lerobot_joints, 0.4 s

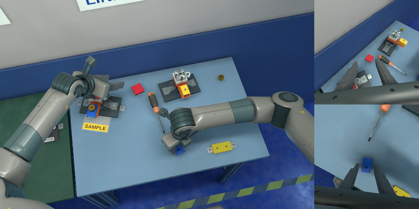R joints 60 6 -83 100 -119 98 68, 471 89 38, 0 0 -100, 38 -92 0, 49. L joints 77 57 -82 97 -91 49 -2, 720 279 198, 43 -46 -78, -65 -76 8, 56. Torso joints 763. Base. Camera 154 213 1123, 43 -7 -90, -22 -98 -3
{"right_j1.pos": 59.6, "right_j2.pos": 5.6, "right_j3.pos": -82.8, "right_j4.pos": 100.4, "right_j5.pos": -119.3, "right_j6.pos": 98.2, "right_j7.pos": 68.0, "right_grip.pos": 38, "left_j1.pos": 76.6, "left_j2.pos": 57.1, "left_j3.pos": -82.1, "left_j4.pos": 96.6, "left_j5.pos": -91.5, "left_j6.pos": 49.1, "left_j7.pos": -2.3, "left_grip.pos": 44, "t1.pos": 763.2, "forward.pos": 0.0, "left.pos": 0.0, "turn_left.pos": 0.0}

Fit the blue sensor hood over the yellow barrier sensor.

{"right_j1.pos": 58.5, "right_j2.pos": 5.6, "right_j3.pos": -84.1, "right_j4.pos": 99.0, "right_j5.pos": -121.2, "right_j6.pos": 96.6, "right_j7.pos": 67.2, "right_grip.pos": 38, "left_j1.pos": 76.6, "left_j2.pos": 57.1, "left_j3.pos": -82.1, "left_j4.pos": 96.6, "left_j5.pos": -91.5, "left_j6.pos": 49.1, "left_j7.pos": -2.2, "left_grip.pos": 44, "t1.pos": 763.2, "forward.pos": 0.0, "left.pos": -0.1, "turn_left.pos": 0.0}
